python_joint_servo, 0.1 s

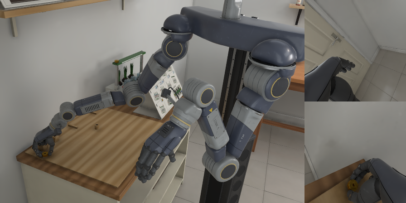R joints 46 38 -37 42 16 -38 11, 577 -484 23, 0 0 -100, 88 -47 0, 23, tips 15 27 124, 24 66 125, 6 66 125, -10 40 66, -22 40 59. L joints -13 26 1 126 -8 -115 6, 429 146 325, 0 0 -100, -100 0 0, 96, tips 15 12 123, 21 -106 124, 4 -106 125, -13 -107 122, -28 -104 102. Torso joints 777. Base. Camera 823 629 835, -54 -71 -45, -81 58 5
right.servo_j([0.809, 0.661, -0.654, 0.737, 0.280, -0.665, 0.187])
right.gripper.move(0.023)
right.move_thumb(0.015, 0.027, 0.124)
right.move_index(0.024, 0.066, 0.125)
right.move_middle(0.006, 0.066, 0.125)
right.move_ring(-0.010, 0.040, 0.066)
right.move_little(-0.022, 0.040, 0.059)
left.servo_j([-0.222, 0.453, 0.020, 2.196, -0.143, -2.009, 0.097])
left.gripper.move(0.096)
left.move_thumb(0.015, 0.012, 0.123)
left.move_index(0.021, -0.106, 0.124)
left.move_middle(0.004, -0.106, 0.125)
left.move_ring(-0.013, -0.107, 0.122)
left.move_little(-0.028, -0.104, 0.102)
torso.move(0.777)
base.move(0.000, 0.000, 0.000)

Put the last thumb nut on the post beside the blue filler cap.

right.gripper.move(0.004)
right.move_thumb(0.018, 0.056, 0.113)
right.move_index(0.022, 0.052, 0.120)
right.move_middle(0.005, 0.052, 0.119)
right.move_ring(-0.010, 0.040, 0.063)
right.move_little(-0.021, 0.040, 0.057)
